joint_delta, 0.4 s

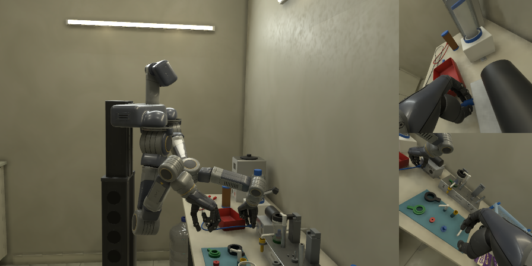R joints 107 13 -42 130 51 -115 -40, 273 -371 192, 1 0 -100, 99 16 0, 23, tips 15 28 124, 24 66 126, 7 66 125, -10 40 66, -21 40 59. L joints -59 61 77 46 -92 -94 126, 492 38 47, 10 0 -99, 33 -94 4, 11, tips 15 -33 124, 24 -57 125, 6 -61 125, -10 -43 56, -22 -42 51. Torso joints 595. Base. Camera 274 -1431 622, -2 99 -10, 100 3 2

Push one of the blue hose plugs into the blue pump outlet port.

R500500500500500500500499t500500500i500500500m500500500l500500500 L504501499496500501499489t502482494i498510497m500509497r500500500l501500500 B500500500
